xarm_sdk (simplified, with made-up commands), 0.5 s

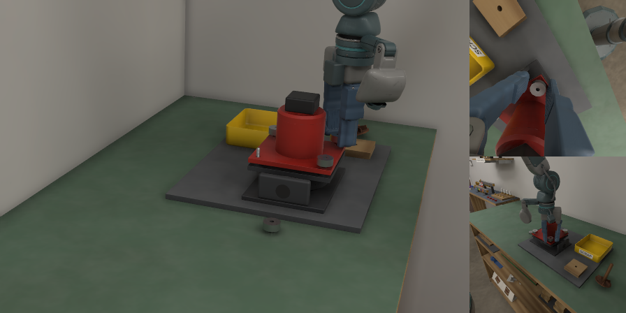R 529 40 90, 0 0 -100, -84 54 0, 34. Camera 40 1086 488, 53 -77 -36, -82 -58 4
arm.set_servo_cartesian([529.4, 39.9, 90.2, 180.0, 0.1, -122.4])
arm.set_gripper_position(325)

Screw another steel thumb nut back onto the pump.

arm.set_servo_cartesian([534.0, 26.2, 89.6, 179.9, 0.2, -68.7])
arm.set_gripper_position(4)
